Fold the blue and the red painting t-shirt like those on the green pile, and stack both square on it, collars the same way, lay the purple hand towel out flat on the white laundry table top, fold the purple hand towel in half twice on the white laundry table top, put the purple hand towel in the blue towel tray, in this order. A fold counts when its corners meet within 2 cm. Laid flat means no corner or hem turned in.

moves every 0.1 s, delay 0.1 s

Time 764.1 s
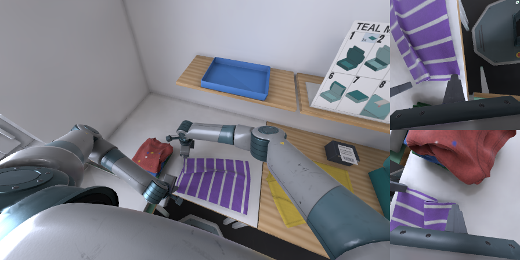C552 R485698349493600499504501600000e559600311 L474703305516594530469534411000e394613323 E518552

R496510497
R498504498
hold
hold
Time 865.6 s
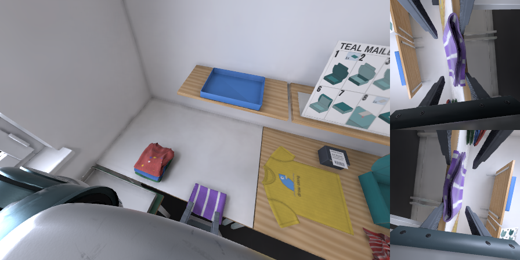C552 R528714276522520596506402519065e583655203 L495714287541520589494598481065e415653272 E518552

R501497501495500502500 L501497501495500502500
R501497503494500502496 L502497503494500502496
R501498503494500502500 L502498504494500502500
R501499504494500502497 L501499504494501502497
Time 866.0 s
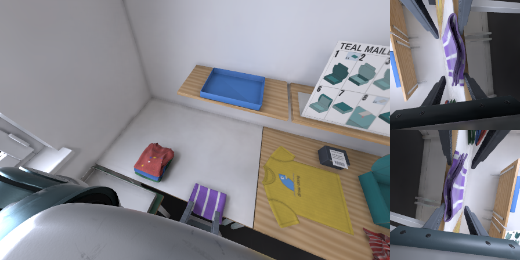C552 R528713276522526594509404525058e586654202 L496713288541527587492596475058e413651274 E518552

R502500504494500502500 L501500504494501502500
R501500504494500502500 L501500504494500502500
R501500504494500502500 L502500503494500502500
R501500503494500503496 L502500503494500502496
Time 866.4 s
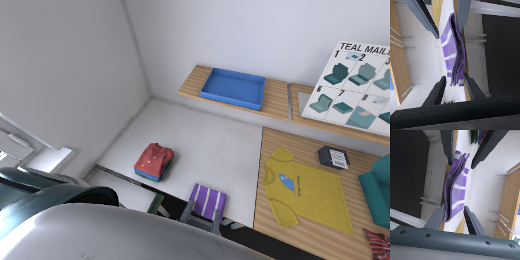C552 R528713278521534592511406532055e589653203 L496713289540534585489594468055e410650277 E518552

R502501502494500502500 L501501502494500502500
R501501502494500502500 L501501502494500502500
R501501502495500502500 L500501502495500502500
R500500502495500502497 L500500502495500502497
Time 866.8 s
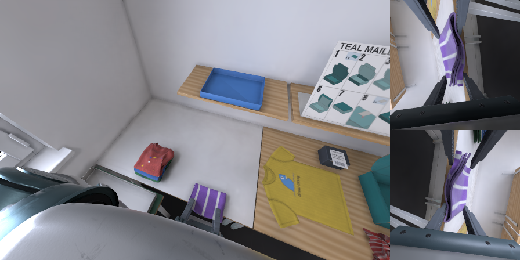C552 R529714279520541589513409539051e591653203 L496714290540541582487591461051e409649279 E518552

R501501501496500502500e506499505 L500500501496500502500
R500500501496500501500 L501500501496500501500
R501501500497500501500 L501501501497500501500
R500500501497500501500 L501501501497500501500
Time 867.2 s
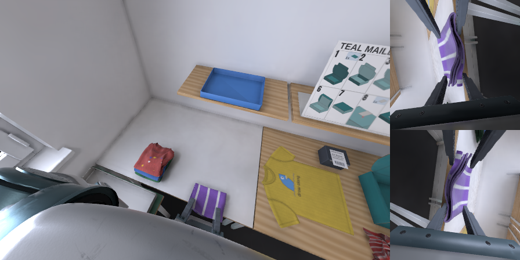C552 R529714279519546587515411543048e593652204 L497714290539546580485589457048e408648281 E518552

hold
R500500501498500501497 L500499500498500501497
R501500500498500501500 L500500500498500501500
R501500500498500501500
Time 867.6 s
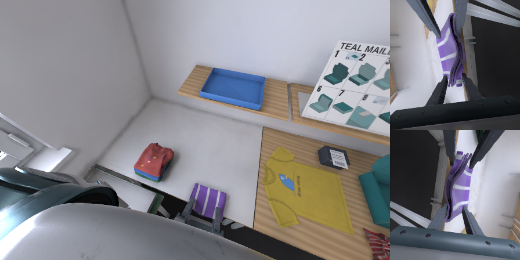C552 R529714280519548586516412546046e593652204 L497714291538548579484587454045e407648281 E518552

L500500500499500500500
hold
hold
hold
hold
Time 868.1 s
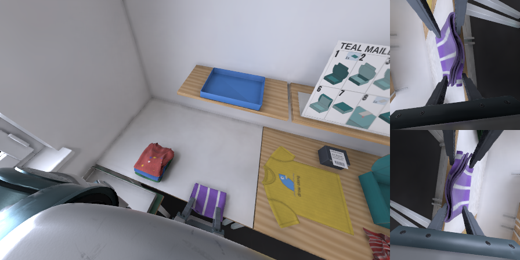C552 R529714280519550585516413547045e594652205 L497714291538549578484587453045e407647282 E518552

hold
R500500499500500500481 L500499498501500500503
L500498497503500499500
R499501498 L499498496505500498500
R499502498 L498498495508500497500
